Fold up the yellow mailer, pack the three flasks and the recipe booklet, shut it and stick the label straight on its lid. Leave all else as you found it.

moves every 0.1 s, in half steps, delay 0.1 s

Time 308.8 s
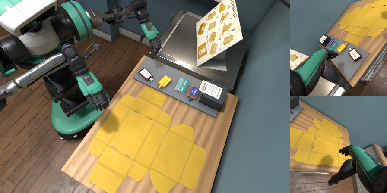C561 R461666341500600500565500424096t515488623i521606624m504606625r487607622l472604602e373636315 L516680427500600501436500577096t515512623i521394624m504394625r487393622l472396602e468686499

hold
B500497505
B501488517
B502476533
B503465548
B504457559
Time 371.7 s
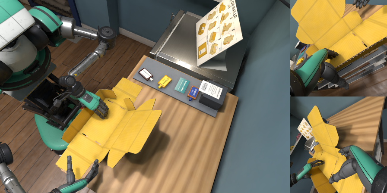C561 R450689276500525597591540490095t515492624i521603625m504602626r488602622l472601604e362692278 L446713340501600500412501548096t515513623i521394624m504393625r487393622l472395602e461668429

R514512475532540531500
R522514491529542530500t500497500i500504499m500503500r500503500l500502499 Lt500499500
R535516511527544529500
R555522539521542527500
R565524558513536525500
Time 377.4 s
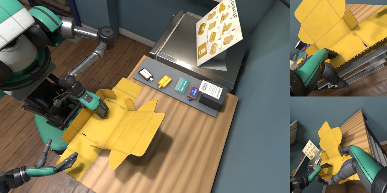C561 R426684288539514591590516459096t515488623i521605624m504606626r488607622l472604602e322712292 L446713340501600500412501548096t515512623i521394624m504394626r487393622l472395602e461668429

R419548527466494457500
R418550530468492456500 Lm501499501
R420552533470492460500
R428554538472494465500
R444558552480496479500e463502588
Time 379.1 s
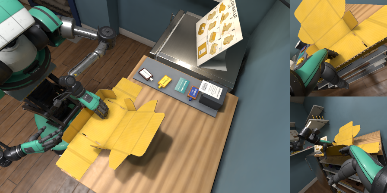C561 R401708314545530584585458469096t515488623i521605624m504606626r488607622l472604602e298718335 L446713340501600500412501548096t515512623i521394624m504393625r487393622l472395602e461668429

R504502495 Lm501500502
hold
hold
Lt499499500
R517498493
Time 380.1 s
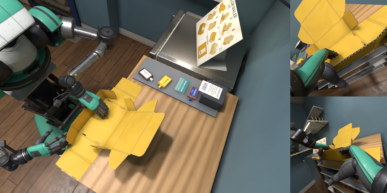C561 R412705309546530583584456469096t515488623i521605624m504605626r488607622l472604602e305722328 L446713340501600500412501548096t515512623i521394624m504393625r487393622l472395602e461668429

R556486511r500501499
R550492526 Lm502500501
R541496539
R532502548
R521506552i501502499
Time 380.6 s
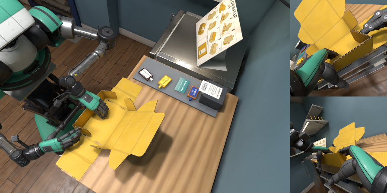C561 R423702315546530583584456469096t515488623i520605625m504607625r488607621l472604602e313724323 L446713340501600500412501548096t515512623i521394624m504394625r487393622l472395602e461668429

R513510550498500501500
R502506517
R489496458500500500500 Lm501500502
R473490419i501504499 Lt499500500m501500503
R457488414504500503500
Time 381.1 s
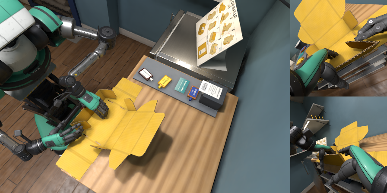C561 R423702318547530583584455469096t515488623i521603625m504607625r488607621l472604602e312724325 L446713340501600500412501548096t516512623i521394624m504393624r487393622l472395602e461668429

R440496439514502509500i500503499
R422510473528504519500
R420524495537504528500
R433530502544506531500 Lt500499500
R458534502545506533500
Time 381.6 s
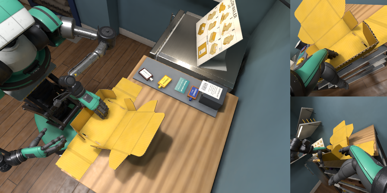C561 R405703308546519587588477459096t515488623i521606624m504607625r488607621l472604602e301719327 L446713340501600500412501548096t515512623i521394624m504393625r487393622l472395602e461668429

R485538501545506533500
R504542498545506533500 Lt500501500
R512544496542506532500
R520538491537506528500
R535528484528506524500
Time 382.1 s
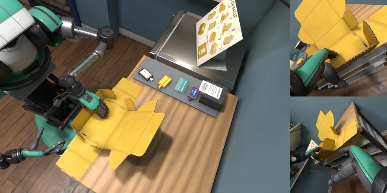C561 R402712308549497587586522453096t515488623i521606624m504607625r488607621l472604602e293714331 L446713340501600500412501548096t515513623i521394624m504393626r487393622l472395602e461668429

R546518476517504516500
R552506470508502507500 Lt501499500m501500501
R543502475
R523500488
hold
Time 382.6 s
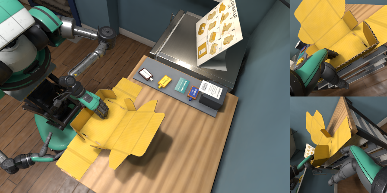C561 R412715302551491586582534455096t515488623i521606624m504607625r488607621l472604602e298716321 L446713340501600500412501548096t515512623i521394624m504394625r487393622l472395602e461668429

hold
hold
Lt499500500
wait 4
Lm502501502
hold
hold
Lm502501503
Lt501500500
Lt501499500
Lt501498500
Lt500499501
Lt499501500
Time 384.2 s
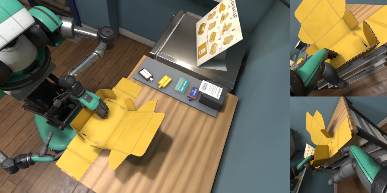C561 R412715302551492585582534454096t515488623i521606624m504607625r488607621l472604602e298716321 L446713340501600500412501548096t516511623i521394624m504394626r487393622l472395602e461668429

hold
hold
R505482497 Lm501500501
R506458499
R510444502495498503500
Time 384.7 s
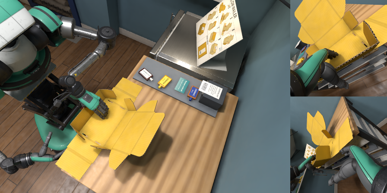C561 R413712302551492585582534454096t515488623i521606624m504607625r488607621l472604602e298716321 L446713340501600500412501548096t515512623i521394624m504394625r487393622l472395602e461668429

R513440502490494503500
R516442501484490495500i501500500
R522450495478484484500
R536462479478480480500i502500500
R551472459482478478500 L503526501t500498501i500503501m501503502r500502500l500502501
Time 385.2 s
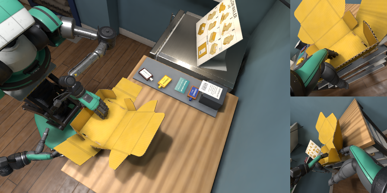C561 R416697303543501590588523458096t515488623i520605624m504607625r488607621l472604602e301714311 L446713340501600500412501548096t515512623i521394624m504393625r487393622l472395602e461668429

R563480444484478479500i503502500 L509526500m501504502
R571484438488480481500 L513526500507502512500t500496502r500502500l500502501
R577486432493490490500i502503499 L513526500t500493502i500502501m500501501r500506500l500504502
R583488434496500502500 L511526499t500485503i500506502m500501501r500506500l500504503
R588490440502506517500 L511526499t500474503i499512503m500503502
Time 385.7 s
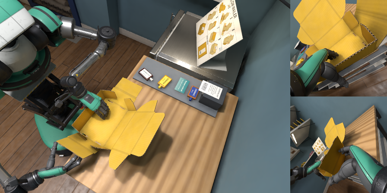C561 R430692289528507596596506471096t515488623i522605624m504607625r488607621l472604602e325713293 L448713339501600500412500548096t515509624i521397625m504399625r487397622l472398603e461668429

R593494449507510530500 L509526500t501463500i499518503m500506502
R596498454511512537500 L509526500t502464497i499519503m500506502
R595498461513514541500t501502501i499498501m500497501r500498500l500499501 L507528501t501475494i500518501m500506502r500501500l500499500
R585494489512512536500t501505502i498495502 L507528501t502468485i500535494m500524498r500507500l500504502
R570490517510510524500t501513503i498490503m500496501r500495500l500497502 L507528501t501474490i500530496m500519499r500510500l500507503
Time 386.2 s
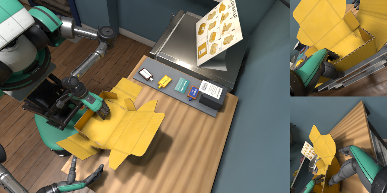C561 R457689276532508594588535467096t514488623i522606624m504605625r488606621l472604603e347702281 L450713338500600500413500549056t516478627i520407628m504406625r488402622l472402606e461668429

R546486539506510508500t501525504i499485503m500493500 L507530501t501482493i500523497m500515499r500507500l500506502
R524480553501510493500t501528503i500483502m500491500r500494500l500496502 L507528501t500497498i501516499m500499500r500507500l500506502
R503474557493508479500t501535500i500480501m500488500 L507526501t499513499i501507500m500489501r500502500l500502500
R492474554489508470500t501528498i500484499m500491500r500493500l500495503 L507526501t499508500i501511501m500493502r500506500l500506500
R486482550489508470500t502522495i500487498m500491499r500493500l500494503 L505526502t499509500i501508501m500492502r500502500l500501500
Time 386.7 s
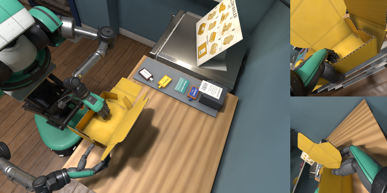C561 R464683288539506592587531461048t515524627i520582628m504593626r488598621l472599605e350703282 L451713337500600499412501548056t516486624i520410625m504420624r488413622l473414610e461668430

R488490549493506474500t502519491i500477494m500478497r500492500l500494503 L505528502t499501500i501506501m500498502r500502500l499498499
R498504548498502483500t501503495i500487496m500484498l500496502 L505528502i501507500m500498501r500502500l499499499
R511520546498498492500t499489501i500496499m500488500r500487501l500489502 L506528499t500495500i500503501m500500501r500506500l500504499
R516532543499492498500t498472505i500513502m500504502r500489500l500489501 L504528500507502510500t500492500i500504501m500500501
R518538543499488503500t497477505i500507502m500501502r500487500l499489500 Li501503501l500503500
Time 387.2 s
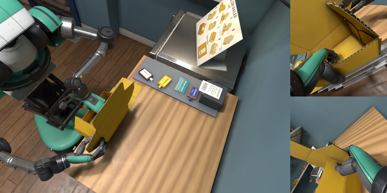C561 R462682299544504590589514456013t518541620i521567624m504573624r488588622l472589609e344711289 L452713337500600500412500548057t515490624i520415625m504421624r488418622l473416609e461668429

R520544537499482503500t497474502i500511500m500506500r500498500l500499499 Lt500490499i501505500m500501500r500503500l500502500
R520546530497478504500t496484501i500502500m500501500r500497500l500498499 L504530503t500489499
R519548526497474504500t496482499i500506499m500506499r500503500l500504500 Lt501488499i501506500m500502500
R515544519496472502500t495488499i500503500m500505500r500503500 Lt501489500
R508530511499482503500l500504500 Lt500491500i501505501m500501501
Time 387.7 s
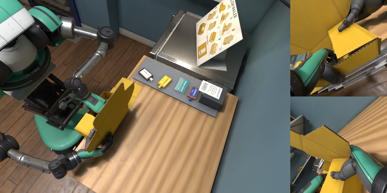C561 R465692308526505596595514474058t518508624i521580625m504581625r488582622l472582610e351712292 L452713337500600500413500549056t515489624i520415624m504421624r488423622l473420609e461668429

R505516504499492503500t495497500i501500500m501500500 Lt500493500i501504501
Rt495514500i500494499m500495499r500499500 Lt500495500i501503501m500500501
Rt496528498i500487499m500492499r500497500 Lt500496500
Rt498538493i499481497m500489498r500496499l500493500 Lt500496500i501502501
R506512499t496527495i499485498m500491498 Lt500501500i501499501m500495501r500495500l499496500
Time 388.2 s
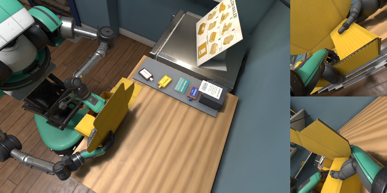C561 R466694309520507598597514479048t522517624i521579625m504582625r488583622l473584609e354711292 L452713337500600500413500549056t515489625i520415625m504421624r488423622l473420609e461668429

R509512500t495513497i500484498m500489499r500497500l500491500 L502526504506502511500t500500499i501501501m500496501l500495500
Rt493498501i500489499m500492499l500501500 L498506505t500507500i501495501m500489501r500487500l500491500e502492504
Rt493494502i500493499m500494500l500501500 L495478507506502508500t499502500i502500500m500494501r500495500l500496500
Rt492492502i500496500m500497500r500499500l500501500 L492442506502510504500t499508500i501496500m500489500r500492500l500495499
R498510501500496500500t492493501i500498500l500501500 L488410504499520498500t500508500i501494500m500491500r500493500l500493498
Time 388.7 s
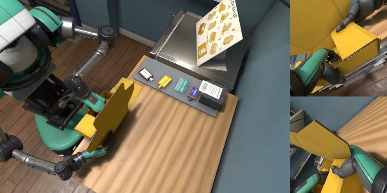C561 R467694309521507598597514479033t524526623i521572625m504575625r488580622l473579609e355711292 L452709337497600502414497550065t515494624i521413625m504413626r488413622l473412609e462666429

Rt492493501i500499500m500499500 L487408500499530494500t500507500m500493500l500495498
Rt492498501i500496500m500496500 L487416493498540492500t500503500i500497500l500497499e503462514
Rt492498501i500497500l500501500 L487438484497548490500l500498500e502472517
Rt492498500 L487460480499554489500l500500501e501486515
Rl500502500 L489472479499556489500l500499500e500494513
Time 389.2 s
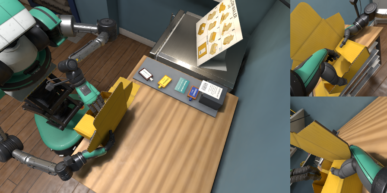C561 R467694309519507598597514480036t523521624i521571626m504573626r488579621l473580610e356711292 L449688335505600499437504577080t515501624i521406626m504406625r488406622l472405607e463657433

Rt492498500 L490476476498556488500e499498512
R497510499i500499500 L488480473496556488500e499500507
Rl500502500 L487484471496556488500
L486490469496556488500
L486492465494556489500
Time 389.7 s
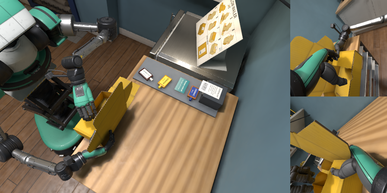C561 R467694309519507598597514480037t523520624i521571626m504573626r488579621l473583610e356711292 L446682328515599491486511598080t515501624i521406626m504406625r488406622l473406607e463656435

Rl500502500 L483498459493558490500
L481502456493558490500
L480504454492556489500
Rt492498500l500501500 L481506456491552491500
L488504473493532495500
